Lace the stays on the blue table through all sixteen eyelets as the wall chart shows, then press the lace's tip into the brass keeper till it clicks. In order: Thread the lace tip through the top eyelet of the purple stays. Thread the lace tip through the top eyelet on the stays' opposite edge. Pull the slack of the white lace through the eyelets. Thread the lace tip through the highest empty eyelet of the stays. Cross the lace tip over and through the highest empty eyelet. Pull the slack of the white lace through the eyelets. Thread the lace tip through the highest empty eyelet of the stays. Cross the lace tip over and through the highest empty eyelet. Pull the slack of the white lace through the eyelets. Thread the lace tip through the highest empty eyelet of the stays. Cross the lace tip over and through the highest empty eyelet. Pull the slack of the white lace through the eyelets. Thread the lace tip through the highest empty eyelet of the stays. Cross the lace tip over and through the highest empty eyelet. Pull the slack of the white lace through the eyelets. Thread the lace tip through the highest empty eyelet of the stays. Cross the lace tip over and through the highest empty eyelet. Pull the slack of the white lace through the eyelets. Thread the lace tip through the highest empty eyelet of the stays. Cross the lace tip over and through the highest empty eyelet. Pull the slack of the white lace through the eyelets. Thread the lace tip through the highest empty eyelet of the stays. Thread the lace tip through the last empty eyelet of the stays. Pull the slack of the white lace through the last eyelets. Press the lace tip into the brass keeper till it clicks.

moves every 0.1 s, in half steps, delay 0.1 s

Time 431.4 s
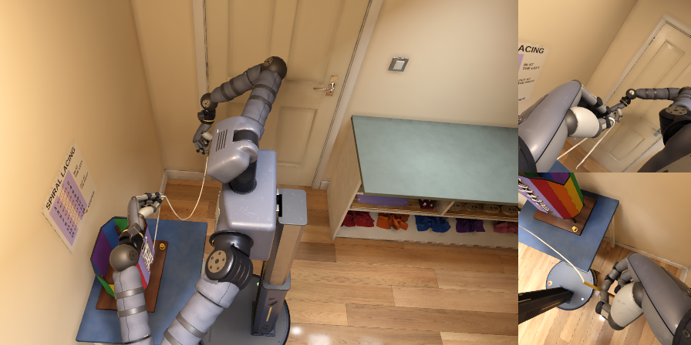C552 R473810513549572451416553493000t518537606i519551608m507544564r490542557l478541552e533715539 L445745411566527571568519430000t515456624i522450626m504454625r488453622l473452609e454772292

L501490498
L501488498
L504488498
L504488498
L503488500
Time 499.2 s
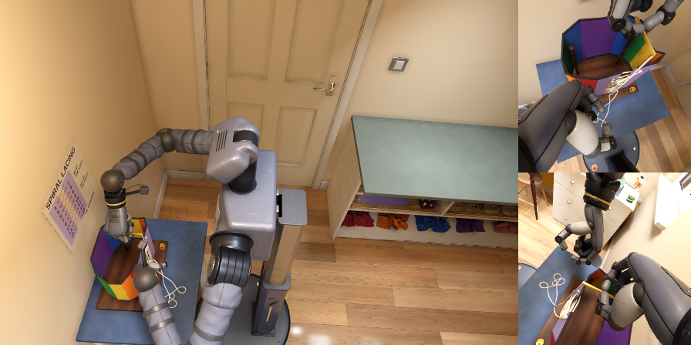C552 R413800406513599508496508400000t518536606i520550608m506544567r490542560l479540555e434773497 L437818389545569557586449494010t517472607i518438608m506456573r490459566l479461559e477793292

L497472510505456468500t500498499i500502499m500500501l500499500
L497474510506456466500t500500501i500499501r500500501l500500501
L497474510507456465500t500499500
L496474512509458466500
L493478512513460470500
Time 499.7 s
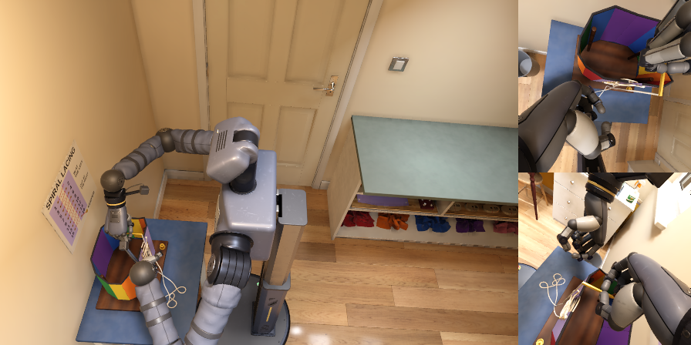C552 R413800406513599508496508400000t518536606i520550608m506544567r490542560l479540555e434773497 L436811393536553577563425522007t517469606i518438608m506457574r490460566l479461560e473796297

L491484511522464474500
L489490511533468477500
L486494512540470481500
L483498512543472483500
L483500512545472484500
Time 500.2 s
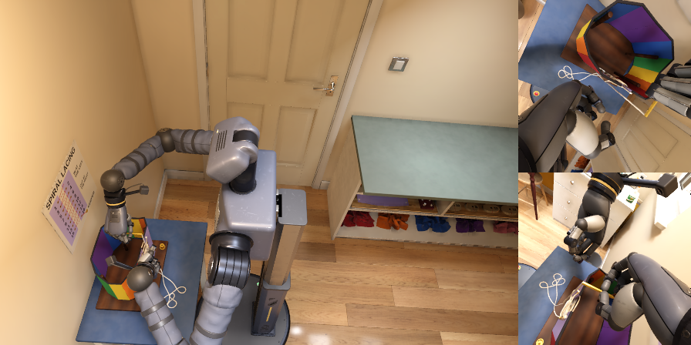C552 R413800406513599507496508400000t518536606i520550608m506544567r490542560l479540555e434773497 L432806397518526595536408518006t517468606i518438608m506456574r490460566l479461560e480801298

L483500515547470486500
L485500516547470486500
L485500516545470484500
L484498518545470484500
L484498518544470486500
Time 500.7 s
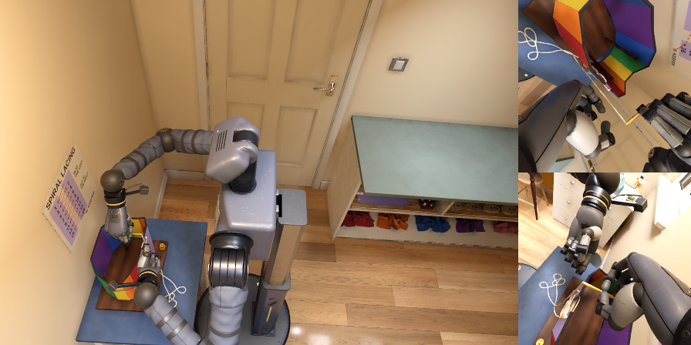C552 R413800406514599507496508400000t518536606i520550608m506544567r490542560l479540555e434773497 L427804401493483598521403485006t517468606i518438608m506456574r490460566l479461560e498808304

L484498518545472487500
L487500517538476487500
L493500509522486492500
hold
Rt500502499m500500501
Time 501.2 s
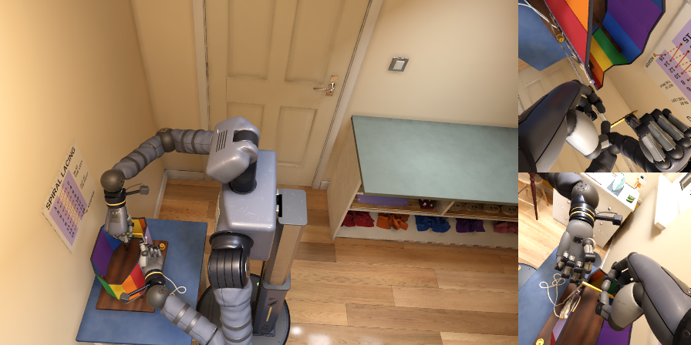C552 R413800407513599507496508400000t518536606i520550608m506544567r490542560l479540555e434773497 L422802405469454583516411457006t517468606i518438608m506456574r490460566l479461560e511815316

hold
hold
hold
L503498502
hold
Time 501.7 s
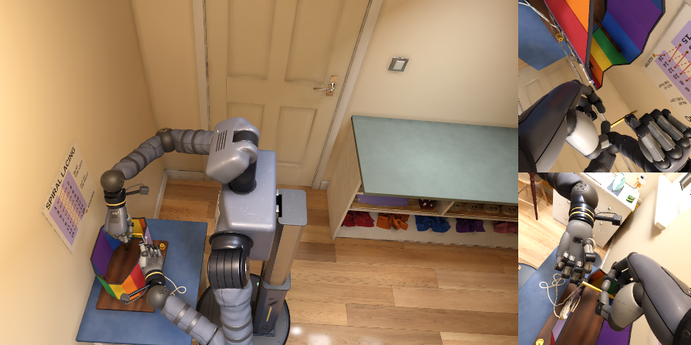C552 R413800406513599508496508400000t518536606i520550608m506544568r490542560l479540555e434773497 L422802404469454583516411457006t517468606i518438608m506456574r490460566l479461560e512815316

hold
L500500500
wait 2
L499490507500498487500
L499484514500496477500
L498482519500496477500
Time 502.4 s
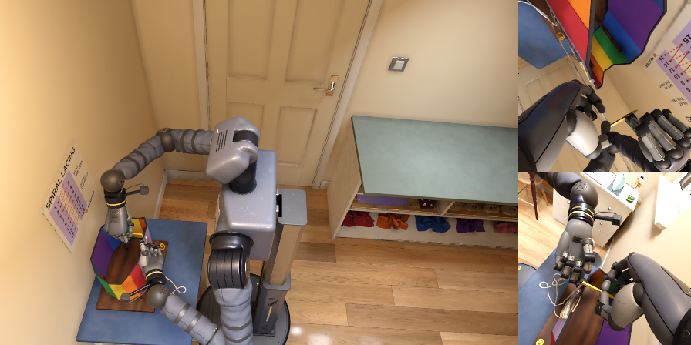C552 R413800406513599508496508400000t518536606i520550608m506544568r490542560l479540555e434773497 L422801405467455583514411457006t517468606i518438608m506456574r490460566l479461560e511816316

L497486518499498482500
L495488516
L495492514
L495496509
hold
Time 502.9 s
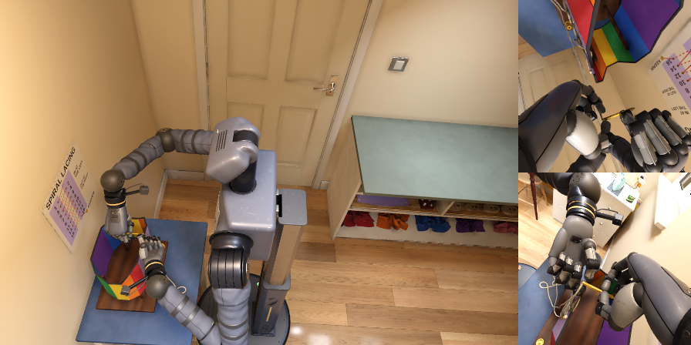C552 R413800406513599508496508400000t518536606i520550608m506544568r490542560l479540555e434773497 L421798409460460582503409458006t517468606i518438608m506456574r490460566l479461560e507818319

hold
Lt500496500i500505500
hold
Lt500496500i500505499
Li501506499
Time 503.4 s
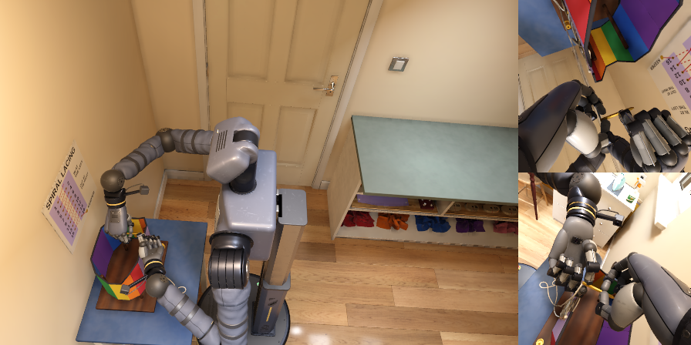C552 R413800406513599508496508400000t518536606i520550608m506544568r490542560l479540555e434773497 L421798410460460582503410458001t517465606i518441608m506456574r490460566l479461560e506818320

Li501505500
Lt500499500i500505500
Lt500502500i499500500
Lt501499499i501503499m500500499r500500499l500500499
Lt501496498i501504498m500500497r500500497l501500497
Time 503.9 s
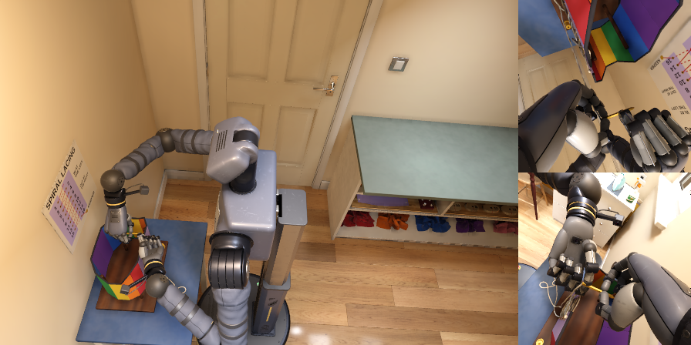C552 R413800406513599508496508400000t518535606i520550608m506544568r490542560l479540555e434773497 L421798410460460582503409458000t517464607i519447608m506457574r490460566l479461560e506818320

hold
Lm500500497r500500497l501500497
Lm500500497r500500497l500500497
Lm500500497r500500497
Li500503498m500500497r500500497l500499498
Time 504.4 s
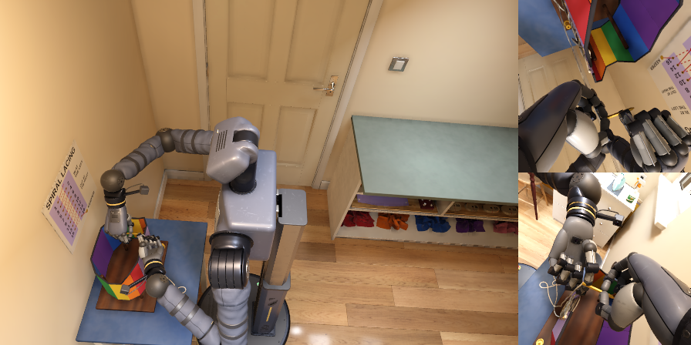C552 R413800406513599508496508400000t518535606i520550608m506544568r490542560l479540555e434773497 L421798410460460582503410458000t518463606i519448608m506456570r490460562l479461556e506818320

hold
Lm500500497r500499499l500499499
hold
hold
Lm500499500r499499499l500499499
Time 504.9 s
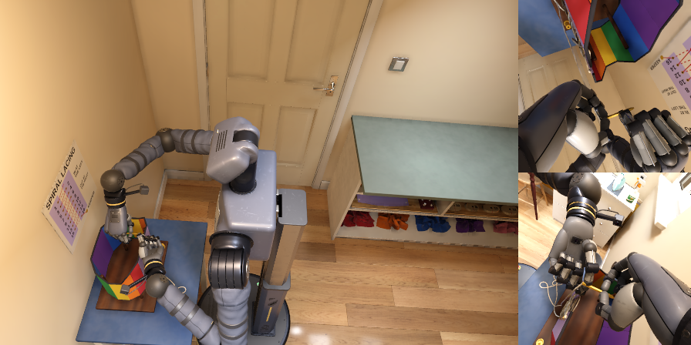C552 R413800406513599508496508400000t518535606i520550608m506544568r490542560l479540555e434773497 L421798410460460582503410458000t518463606i519448607m507456566r490459559l479460554e506818320

hold
hold
hold
Rt501502499i500497498
Rt500501500i500499500
Rt500499500i500501500
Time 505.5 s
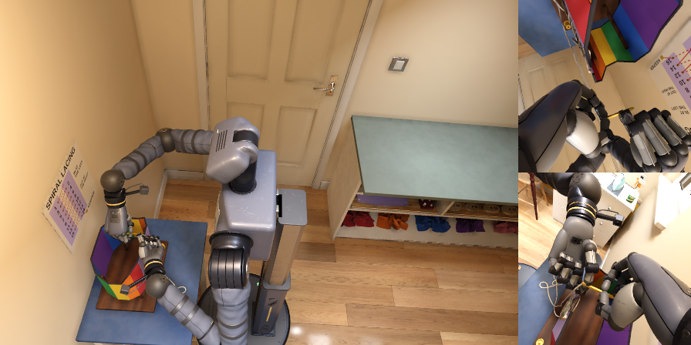C552 R413800406513599508496508400000t518535606i520550608m506544568r490542560l479540555e434773497 L421798410460460582503410458000t518463606i519448607m507455565r490458558l478459553e506818320

Rt500498500i500502500
Rt500496501i500504500
Rt500495500i500505501
Rt500495500i499510500m500500503r500500502l500500502
Rt500499500m500500504r500498503
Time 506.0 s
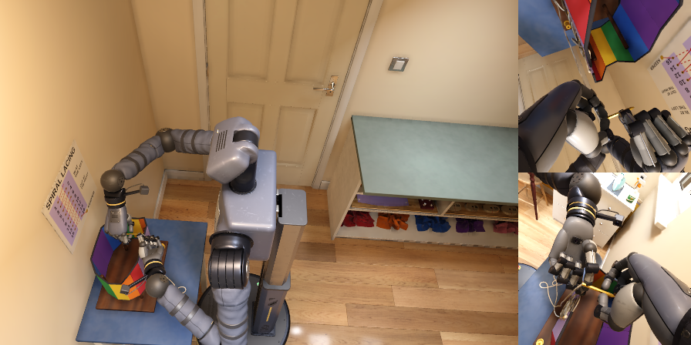C552 R413800406513599508496508400003t518531607i520554608m506544568r490542560l479540555e434773497 L421798410460460582503410458000t518463606i519448607m507455565r490458558l478459553e506818320

Rt500502500i499505500m500500504r500499504l500500503
Ri499502500m500500503r500499503
R499498502m500500502r500500502
R498484509498504499500r500500502l500500501 L503500500501500498500
R498472522496508495500m500500501 L507502498505500496500
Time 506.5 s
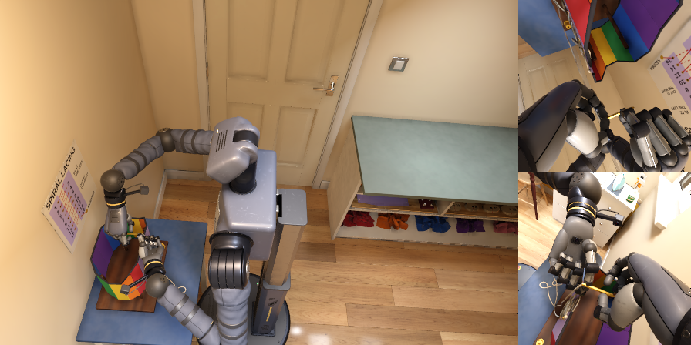C552 R413800406513599508496508400007t518531606i518562608m506544573r490540565l478540558e434773497 L421798410460460582503410458000t518463606i519448607m507455565r490458558l478459553e506818320

R499474550496514489500l500499501 L521508496512502491500
R498484577495522484500 L535516494519502485500
R498496600492530478500 L553524493528504476500
R497506612491534475500l501500500 L567530491538506471500
R495518615490536474500 L574534486541504466500
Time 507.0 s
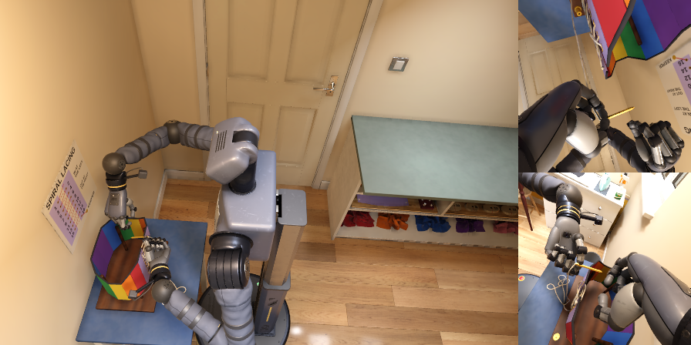C552 R412795421525597499480505402006t518532606i518563608m506544574r490540566l478539559e441773510 L427801408456454577492417445000t518463606i519448607m507455565r490458558l478459553e515816319

R491526609491536475500 L572538485543504465500
R486536603492538474500 L566546490541502463500
R484542599492538474500 L554558499538500461500
R484546599492540474500e566492549 L538576509530498455500
R483546601492540474500 L525590517525496451500
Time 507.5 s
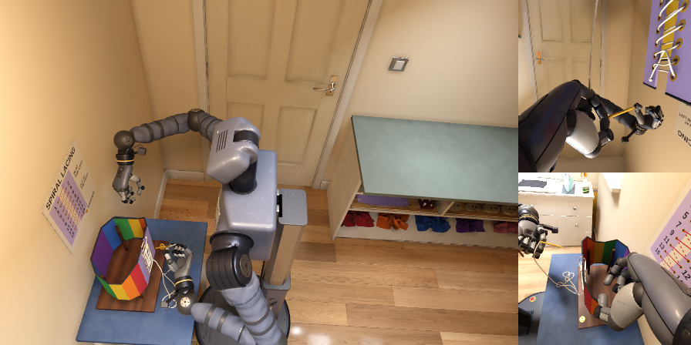C552 R411802449543588479449505414006t518532606i518563608m506544574r490540566l479539559e461775529 L445812405440446559467449420000t518463606i519448607m507455566r490458558l478459553e538810324

R483548601491538475500 L517598521522496449500
R486550596491538475500 L511602521518496448500
R489558583491538475500 L507602523516496447500e499512540
R493570568490536474500 L506598525516494447500e491514531
R500590546485532473500 L499590534514490450500e484514523
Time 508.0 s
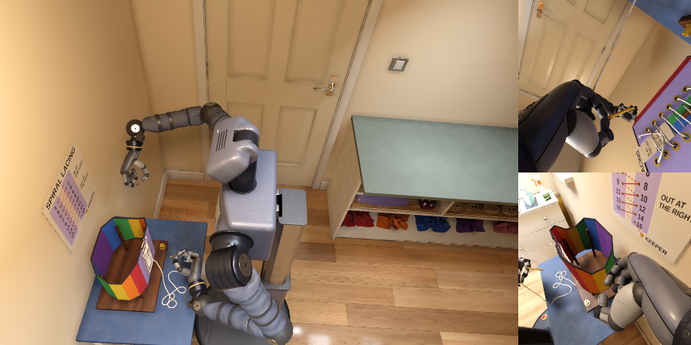C552 R407815474550574455424513437006t518532606i518563608m506544574r490540566l479539559e475774537 L448839409418469547455485412000t518463606i519448607m507455566r490458558l478459553e541812335

R504604524482530474500 L490580543507484452500e487514530
R508614509480530474500 L476562557498476453500
R510620503478528473500 L465548571489470456500
R512622501477528474500 L454538578485470461500
R513614500480526477500 L450534578485470463500
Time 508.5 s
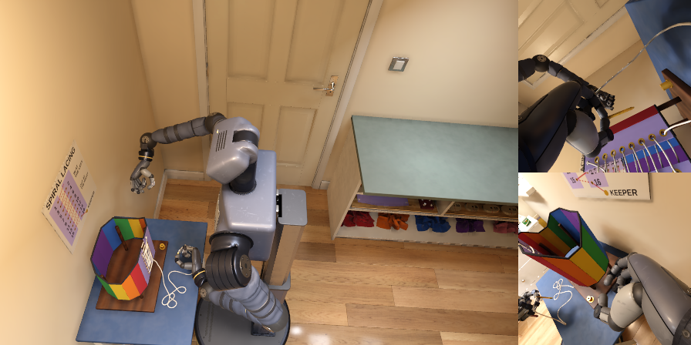C552 R408842479550551430413525456006t518532606i518563608m506544574r490540566l479539559e479786532 L443860422405507530470505405000t518463606i519448607m507455566r490458558l478459553e539815347

R508572499488518486500e495534471 L444530568486476472500
R502526497496506495500 L443526557490484480500e436524537
L444524543494492488500e432524526
L447524532e436518524
L454518527e444512520
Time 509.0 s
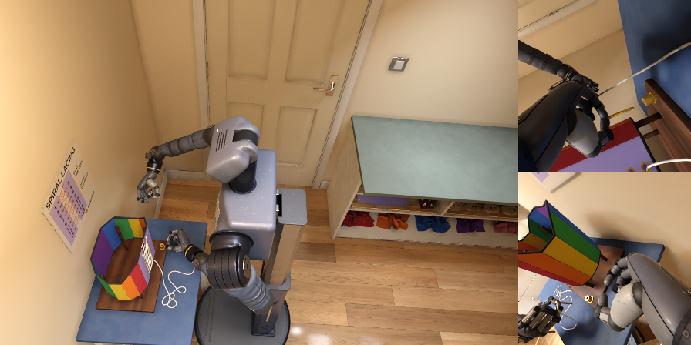C552 R410857479545537419412531465006t518532606i518563608m506544574r490540566l479539559e478794525 L429869439405530510490500401000t518463606i519448607m507455566r490458558l478459553e526821361

L461512521500500500500e453510514
L477506513
hold
hold
hold
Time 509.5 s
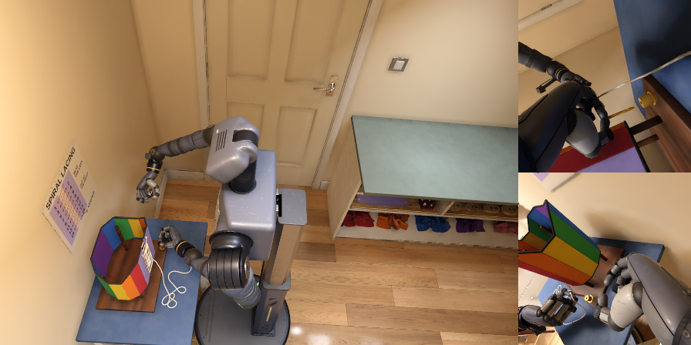C552 R410857479545538419412531465006t518532606i518563608m506544574r490540566l479539559e478794525 L421872443405530510490500401000t518463606i519448607m507455566r490458558l478459553e516823365

hold
hold
L498500499
hold
hold
